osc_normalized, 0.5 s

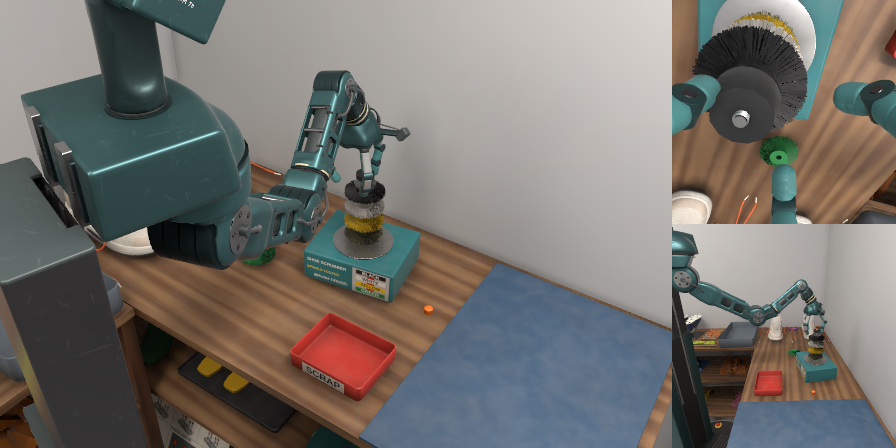R 576 308 1048, 0 0 -100, -99 -15 0, 77, tips 0 -53 153, 38 22 153, -38 22 153. Base. Camera -193 -639 1839, 48 64 -60, 80 -60 0

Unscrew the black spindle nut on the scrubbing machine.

[0.005, -0.001, -0.002, 0.000, 0.000, 0.000, 0.18, 0.000, 0.051, -0.003, 0.000, 0.000, 0.000, 0.000, 0.000, 0.000, 0.000, 0.000, 0.001]
